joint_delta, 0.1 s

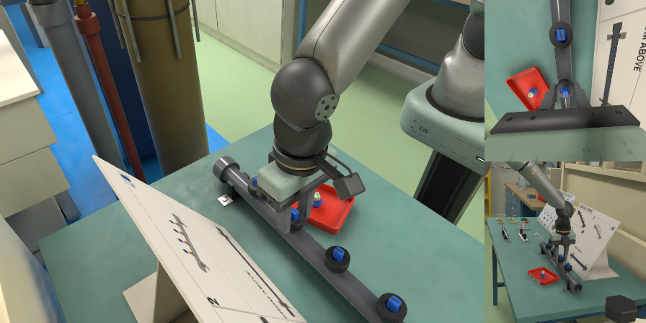R joints -5 33 -6 102 5 45 85, 560 9 74, 0 1 -100, 100 3 0, 33. Torso joints 475. Camera 814 249 515, -41 -61 -68, -80 59 -4

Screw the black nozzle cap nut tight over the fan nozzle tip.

R448506431497552509723467
